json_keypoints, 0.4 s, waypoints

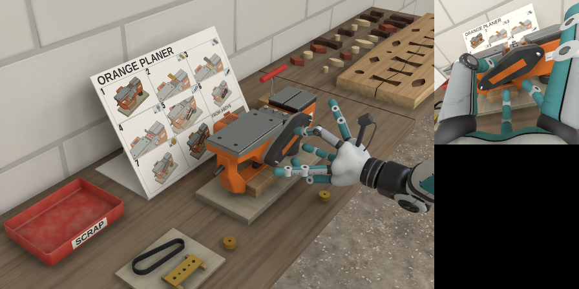R 644 -409 129, 100 0 0, 0 -30 -96, 63, tips 0 -40 147, 113 -37 129, 23 32 146, -23 32 147, -113 -37 129. Base. Camera 238 385 698, 53 -65 -54, -78 -63 0
{"arm": {"points": [524.3, -409.6, 129.3, 644.2, -397.0, 169.1, 644.4, -421.6, 89.6], "thumb": [0.0, -39.9, 146.5], "index": [112.6, -36.6, 129.2], "middle": [23.1, 32.0, 146.5], "ring": [-23.3, 31.9, 146.8], "little": [-112.6, -36.6, 129.4]}, "base": [0.0, 0.0, 0.000]}

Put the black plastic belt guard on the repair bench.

{"arm": {"points": [550.6, -409.2, 128.3, 670.3, -396.8, 169.1, 670.8, -421.0, 89.0], "thumb": [0.0, -39.9, 146.6], "index": [112.9, -36.6, 129.0], "middle": [23.2, 32.3, 146.6], "ring": [-23.6, 32.1, 146.9], "little": [-113.0, -36.8, 129.0]}}
